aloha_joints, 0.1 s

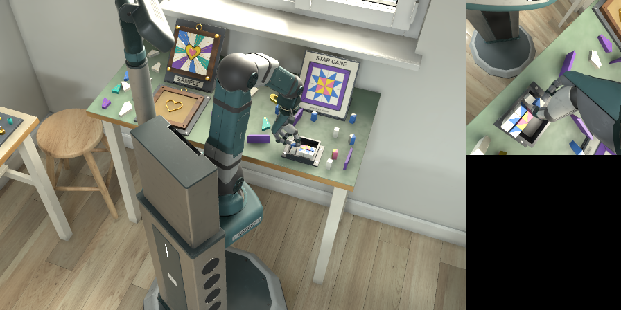R joints -13 5 132 42 -107, 397 39 820, 32 -52 -79, -39 69 -61, 1, tips 20 34 124, 18 59 109, 6 40 64. Torso joints 468. Base. Camera -520 -737 2108, 42 51 -75, 76 -64 0
[-0.224, 0.082, 2.302, 0.733, -1.876, 0.01, 0.020, 0.034, 0.124, 0.018, 0.059, 0.109, 0.006, 0.040, 0.064, 0.468, 0.000, 0.000, 0.000]

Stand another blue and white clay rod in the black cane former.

[-0.224, 0.089, 2.306, 0.723, -1.876, 0.00, 0.021, 0.038, 0.122, 0.018, 0.056, 0.108, 0.006, 0.040, 0.064, 0.468, 0.000, 0.000, 0.000]
